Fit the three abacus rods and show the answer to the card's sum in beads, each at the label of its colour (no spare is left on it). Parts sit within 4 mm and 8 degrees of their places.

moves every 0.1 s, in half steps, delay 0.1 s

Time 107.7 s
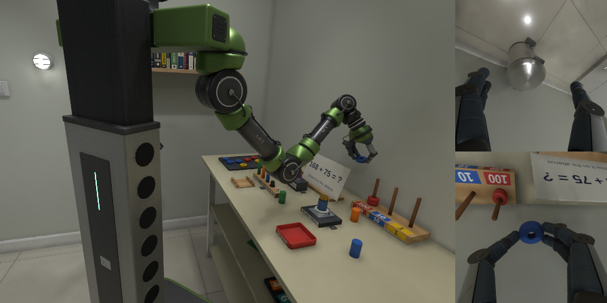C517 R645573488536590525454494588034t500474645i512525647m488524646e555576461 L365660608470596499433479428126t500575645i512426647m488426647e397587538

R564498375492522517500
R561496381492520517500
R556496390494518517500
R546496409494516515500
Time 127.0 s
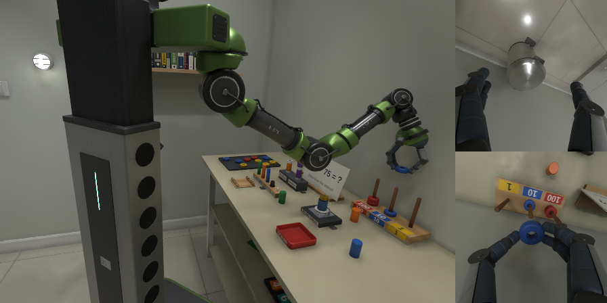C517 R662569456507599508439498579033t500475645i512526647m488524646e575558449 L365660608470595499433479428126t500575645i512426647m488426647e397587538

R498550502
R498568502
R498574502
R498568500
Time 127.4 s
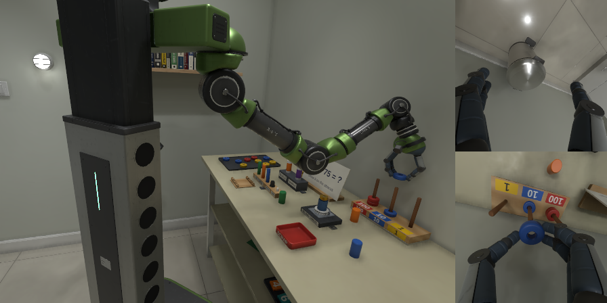C517 R662579457507599508439498579033t500475645i512526647m488524646e572563448 L365660608470595499433479428126t500575645i512426647m488426647e397587538

R498562500
R498560498
R498576498
R501590496
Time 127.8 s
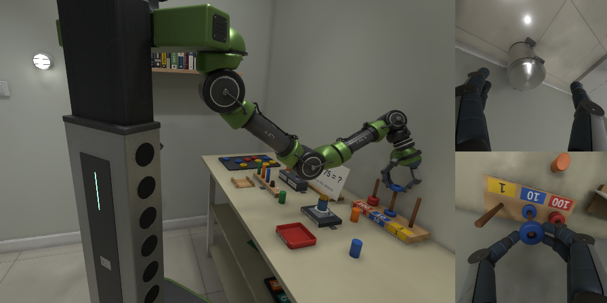C517 R662589457507599508439498579033t500475645i512526647m488524646e570566448 L365660608470595499433479428126t500575645i512426647m488426647e397587538

R500598498
R500592498
R498572498
R496550499
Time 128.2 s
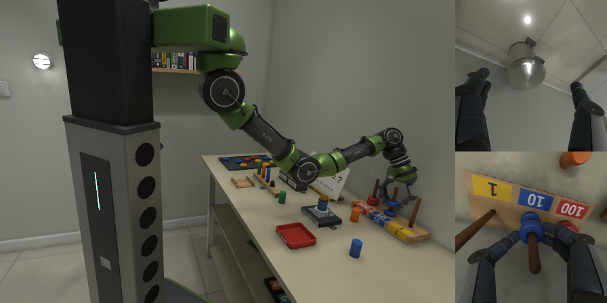C517 R662605456507599508439497579033t500475645i512526647m488524646e566570447 L365660608470595499433479428126t500575645i512426647m488426647e397587538

R496528499
hold
hold
hold
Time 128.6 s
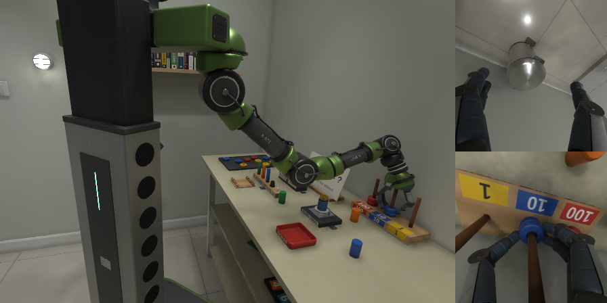C517 R662609456507599508439498579033t500475645i512525646m488524646e565572447 L365660608470596499433479428126t500575645i512426647m488426647e397587538

hold
R498498498t500508498i500492498m500494499
R498494498t500503500i500497500m500498500
R498482498t500499500i500501500m500501500
R500464498t500498500i500502500m500502500
R500434500t500497500i500503500m500503500
R496406501501500496500t500496500i500504500m500504500
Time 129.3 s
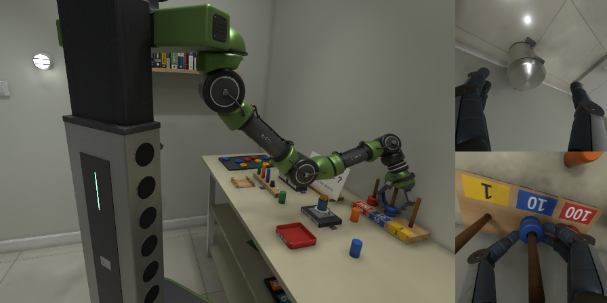C517 R662607456507599508439498579036t500473645i512527647m488525647e565572447 L365660608470595499433479428126t500575645i512426647m488426647e397587538

R483386508503498490500t500488500i500511500m500513500
R469378518505496480500t500484500i500515500m500517500
R445392535508492471500
R421414552511488463500
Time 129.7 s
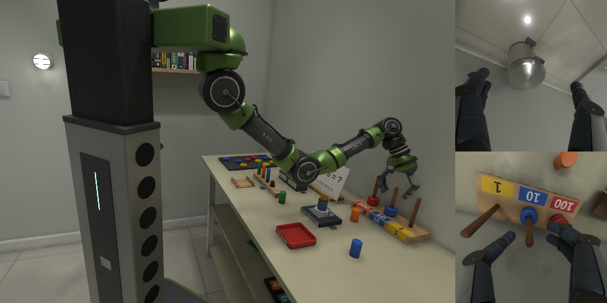C517 R660591458512599510438500579056t500463646i512536647m488535647e566570448 L365660608470595499433479428126t500575645i512426647m488426647e397587538

R401444568511482463500
R390466575512480465500
R385482580510478471500i500501500
R383488582509476475500
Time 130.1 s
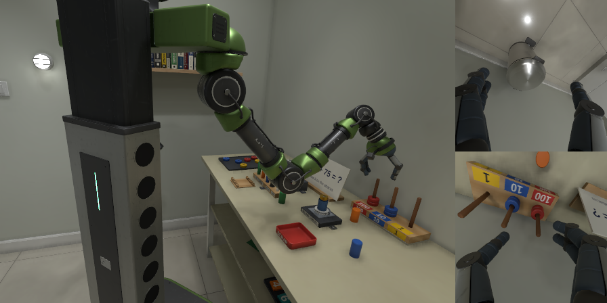C517 R647579468531594517433509574071t500455645i512543647m488543647e553582450 L365660608470595499433479428126t500575645i512426647m488426647e397587538

R385490582509474479500
R385490582508472481500
R387490582510472483500
R387492582510472487500
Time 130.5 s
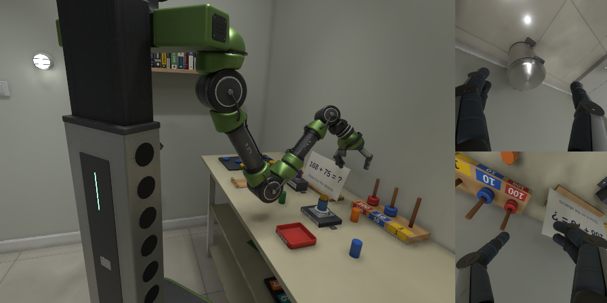C517 R626577484541587528424516563071t500455645i512543647m488543647e533593451 L365661609470595499433479428126t500575645i512426647m488426647e397587538

R387492580509470489500
R387490580507470489500
R387490580507468489500
R387490580507468491500
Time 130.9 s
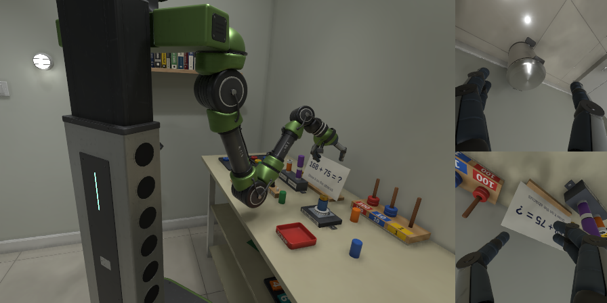C517 R609576496542583537417519552071t500455645i512544647m488544647e524597451 L365661609470596499433479428126t500575645i512426647m488426647e397587539

R389492583507466493500
R391494583505466495500
R394498587504466497500
R398506590502466498500
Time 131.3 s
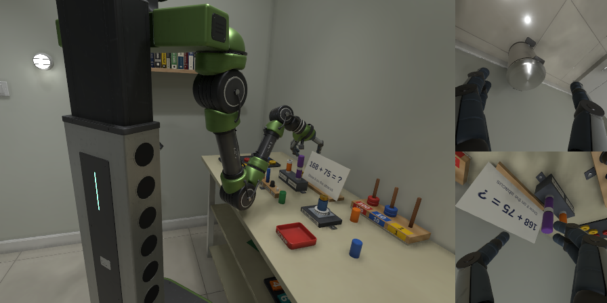C517 R588574512538579549409523534071t500455645i512544647m488544647e513600450 L365661609470596499433479428126t500575645i512426647m488426647e397587539

R405514597500466502500
R413522598498466504500
R426528593496470503500
R437528583496476503500
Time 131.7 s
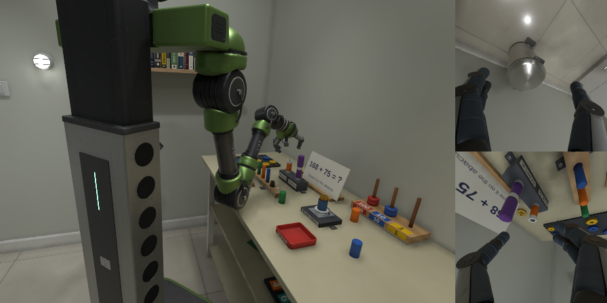C517 R574576527529579554404523518071t500455645i512544647m488544647e510600452 L365661609470596499433479428126t500575645i512426647m488426647e397587539

R453524565496482503500
R468516546498486504500
R483510526498492502500
hold
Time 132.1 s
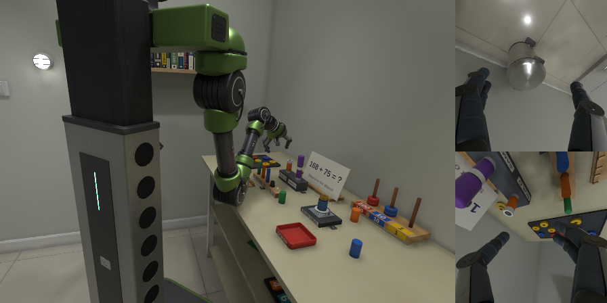C517 R565580539521581555403521506071t500455645i512544647m488544647e508600455 L365661609470596499433479428126t500575645i512426647m488426647e397587539

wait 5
R502500496
hold
R502500496
hold
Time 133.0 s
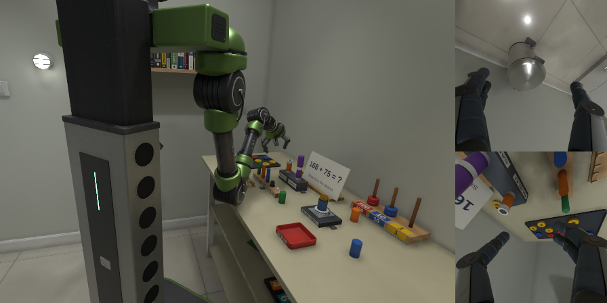C517 R564581541520581554402521504071t500455645i512544647m488544647e508599455 L365661609470596499433479428126t500575645i512426647m488426647e397587538

hold
R495504507500498500500
R485508520498494502500
R472516543496490501500
R460524561494486503500
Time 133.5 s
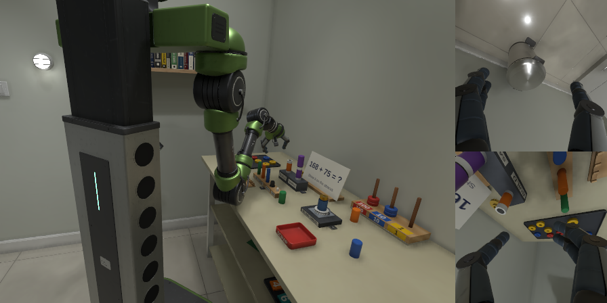C517 R563582543519582554402521503071t500455645i512544647m488544647e508599456 L365661609470596499433479428126t500575645i512426647m488426647e397587538

R445532582491482505500
R435538597487478504500
R430542606485476504500
R428542608485476504500
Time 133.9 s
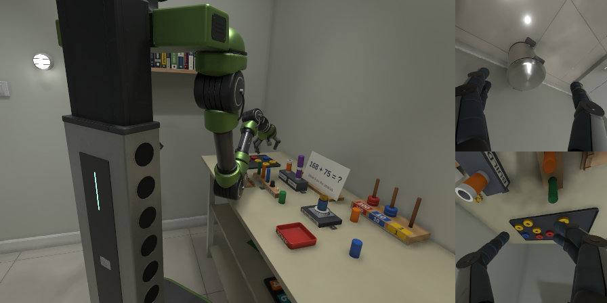C517 R554588557512585551402518491071t500455645i512544647m488544647e508598462 L365661609470596499433479428126t500575645i512426647m488426647e397587539

R428542610485478504500
R428542610483480506500
R428542610481480506500
R428542610477482505500
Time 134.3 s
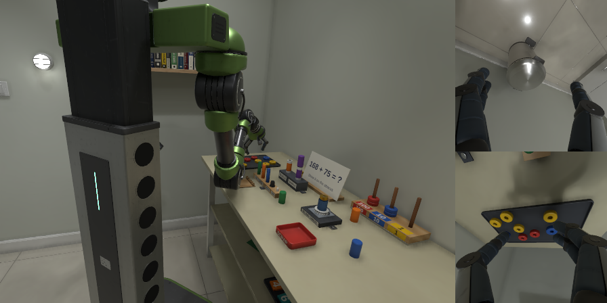C517 R542595575503590543404514478071t500455645i512544647m488544647e507593473 L365661609470596499433479428126t500575645i512426647m488426647e397587538

R430542610471482504500
R432542606467484506500
R445538586467488506500
R458532563471492504500
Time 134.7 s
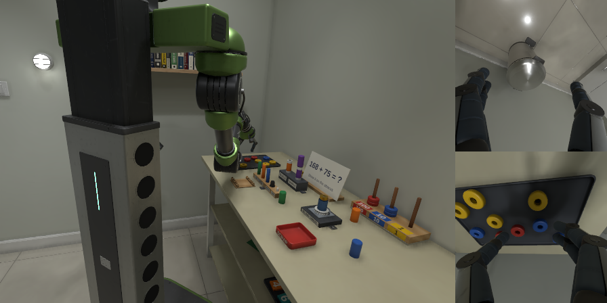C517 R529604595496597524406505465071t500455645i512544647m488544647e504579494 L365661609470596499433479428126t500575645i512426647m488426647e397587538

R473526541475494503500
R482520528481496504500
R488516517486496502500
R493512509490498501500
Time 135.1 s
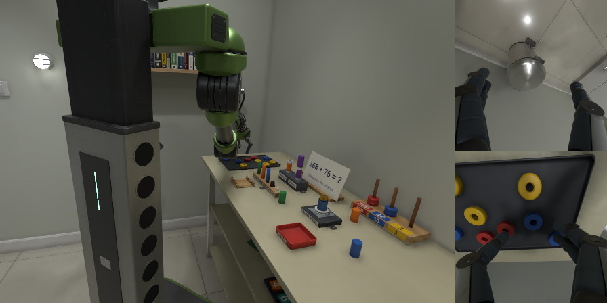C517 R525608601494599513407499463071t500455645i512544647m488544647e504571502 L365661609470596499433479428126t500575645i512426647m488426647e397587538

R496508503
R500504500496500501500
R500502498
hold
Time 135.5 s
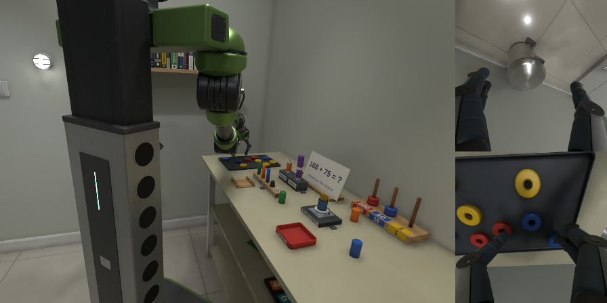C517 R524610602494599508408497462071t500455645i512544647m488544647e503567505 L365661609470596499433479428126t500575645i512426647m488426647e397587538

hold
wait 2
R500512498t500505500i500495500m500495500
R498526498502500498500
R499540496t500505500
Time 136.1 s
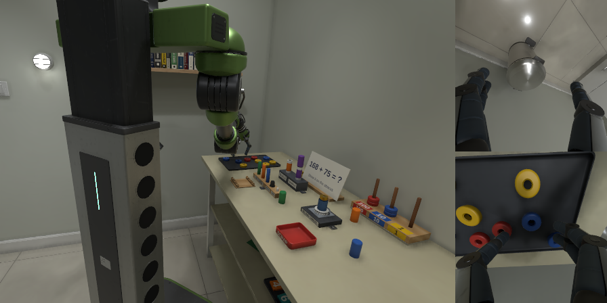C517 R524610602493599508408497462070t500456645i512543647m488543647e503567505 L365661609470596499433479428126t500575645i512426647m488426647e397587538

R499546496t500505500i500495500m500495500
R499542496t500505500i500495500m500495500
R498536498t500505500i500495500m500495500
R500524498t500505500i500495500m500495500
